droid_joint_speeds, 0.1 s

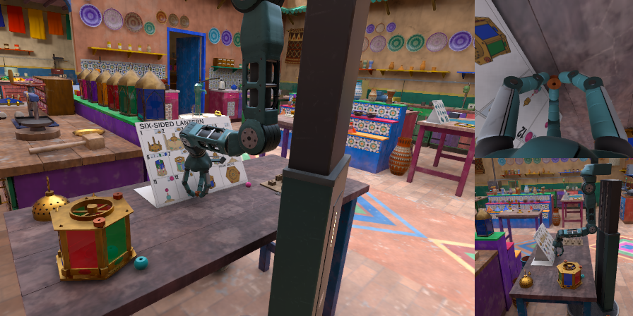R joints 11 -12 101 -37 -71 -112, 321 -108 39, 0 0 -100, -32 95 0, 19, tips 0 -17 152, 16 9 152, -15 9 152. Torso joints 799. Base. Camera -250 672 466, 45 -85 -29, -87 -48 6

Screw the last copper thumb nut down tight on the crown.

[-0.52, 0.01, 0.43, 0.12, -0.26, -0.42, 0.97, 0.000, 0.000, 0.000, 0.000, 0.000, 0.000, 0.000, 0.000, 0.000, 0.000, 0.000, 0.000, 0.00]
